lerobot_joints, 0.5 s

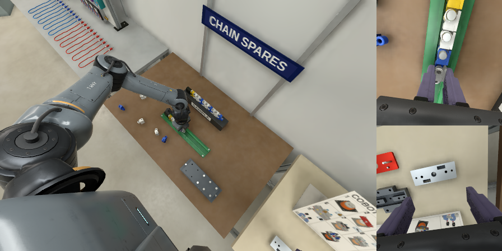R joints -59 123 0 107 -26 2 127, 340 -486 186, 0 0 -100, 0 100 0, 94. L joints 55 48 -101 86 -51 -20 35, 393 303 49, 0 0 -100, 100 2 0, 18. Torso joints 674. Base. Head 47 69. Camera 198 41 921, 25 27 -93, 73 -68 0
{"right_j1.pos": -58.8, "right_j2.pos": 123.4, "right_j3.pos": 0.5, "right_j4.pos": 106.7, "right_j5.pos": -26.1, "right_j6.pos": 1.6, "right_j7.pos": 127.1, "right_grip.pos": 100, "left_j1.pos": 55.2, "left_j2.pos": 47.6, "left_j3.pos": -100.5, "left_j4.pos": 86.4, "left_j5.pos": -51.1, "left_j6.pos": -20.1, "left_j7.pos": 35.2, "left_grip.pos": 20, "t1.pos": 673.8, "forward.pos": 0.0, "left.pos": 0.0, "turn_left.pos": 0.0, "pan.pos": 46.9, "tilt.pos": 68.7}

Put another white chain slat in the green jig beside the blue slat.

{"right_j1.pos": -58.7, "right_j2.pos": 123.4, "right_j3.pos": 0.5, "right_j4.pos": 106.8, "right_j5.pos": -26.1, "right_j6.pos": 1.6, "right_j7.pos": 127.1, "right_grip.pos": 100, "left_j1.pos": 55.2, "left_j2.pos": 48.4, "left_j3.pos": -100.5, "left_j4.pos": 86.2, "left_j5.pos": -50.8, "left_j6.pos": -19.7, "left_j7.pos": 34.3, "left_grip.pos": 32, "t1.pos": 673.7, "forward.pos": 0.0, "left.pos": -0.1, "turn_left.pos": 0.0, "pan.pos": 46.8, "tilt.pos": 68.7}
